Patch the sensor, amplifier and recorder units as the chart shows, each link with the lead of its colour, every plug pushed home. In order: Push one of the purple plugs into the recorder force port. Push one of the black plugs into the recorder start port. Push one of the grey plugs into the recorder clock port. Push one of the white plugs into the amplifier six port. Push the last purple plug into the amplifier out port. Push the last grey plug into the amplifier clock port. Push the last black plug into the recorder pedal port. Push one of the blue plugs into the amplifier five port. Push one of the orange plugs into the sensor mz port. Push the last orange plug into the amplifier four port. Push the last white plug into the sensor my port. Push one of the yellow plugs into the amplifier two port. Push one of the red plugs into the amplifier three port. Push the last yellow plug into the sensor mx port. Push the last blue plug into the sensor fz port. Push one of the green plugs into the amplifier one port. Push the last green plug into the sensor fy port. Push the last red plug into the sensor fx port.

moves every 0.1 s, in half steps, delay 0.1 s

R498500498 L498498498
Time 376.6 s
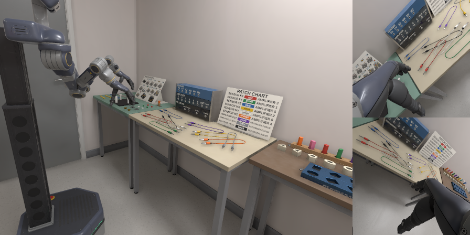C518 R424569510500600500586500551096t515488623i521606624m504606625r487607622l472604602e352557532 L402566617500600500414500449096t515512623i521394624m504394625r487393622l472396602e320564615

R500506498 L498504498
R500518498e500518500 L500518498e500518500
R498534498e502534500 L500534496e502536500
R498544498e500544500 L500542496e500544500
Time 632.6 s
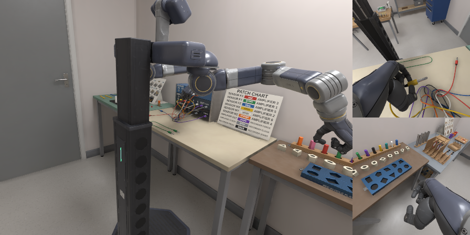C518 R626564387502590544590518460011t517529606i518565608m506543574r490540566l479539559e598511448 L517576605479590538567485573001t518464606i519441608m506455561r490456555l478457551e528512533

L494490528502536498500e500486488
L492490528502534498500
L492490526502534498500
L492490528502536498500
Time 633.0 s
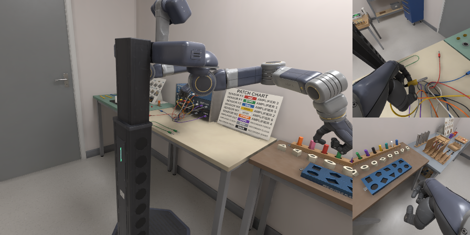C518 R626564387502590544590518460011t517529606i518565608m506543574r490540566l479539559e598511448 L517574612491590543584483552001t518464606i519441608m506455561r490456555l478457551e528509530

L492490528502536498500
L492490526500536498500
L492492526500536498500
L492492528502534498500
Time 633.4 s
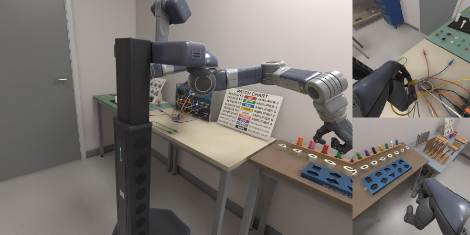C518 R626564387502590544590518460011t517529606i518565608m506543574r490540566l479539559e598511448 L516572618505590544595482527001t518464606i519441608m506455561r490456555l478457551e528505527

L492492528502534498500t502492496m500500501r500501500l500501500
L490492528500536496500
L490494526500536496500
L490494526500536498500e496488506
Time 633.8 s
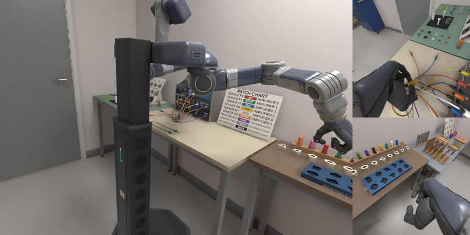C518 R626564387502590544590518460011t517529606i518565608m506543574r490540566l479539559e598511448 L515571624519589541598479500001t519464606i519441608m506455562r490457555l478458550e526501527

L492494528500534498500e498496508
L490494528500534498500e498496510
L490494528500536498500e496494514
L492494528500536496500e494490518
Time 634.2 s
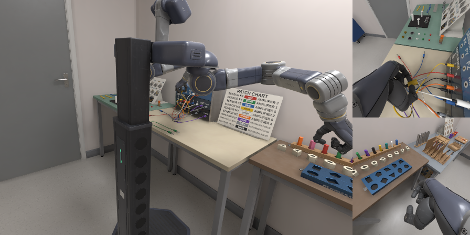C518 R626564387502590544590518460011t517529606i518565608m506543574r490540566l479539559e598510448 L515570629529589535595478477001t519464606i519441608m506455562r490457555l478458550e526500529

L492496528500536496500e492490524
L492498530500536498500e490488530
L494500530498536498500e488488536
L496500532498536498500t501490495i501510494e486490540
